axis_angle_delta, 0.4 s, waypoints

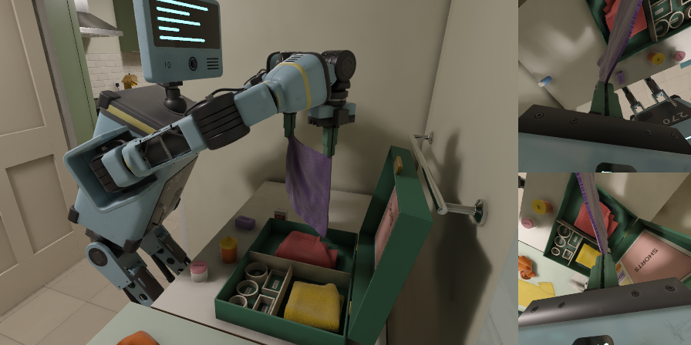R 592 -122 1163, 1 1 -100, 81 58 1, 2. L 473 47 1164, 0 0 -100, -77 -64 0, 3. Base. Camera 549 -883 1389, -17 92 -36, 98 18 0

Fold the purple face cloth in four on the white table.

right position: -2.1 -6.2 -0.1; rotation: 0.20 0.33 0.92 0.6; gripper: 0.0
left position: -2.0 -6.1 0.0; rotation: -0.11 0.00 -0.99 3.8; gripper: 0.5
base: 0.0 0.0 0.0
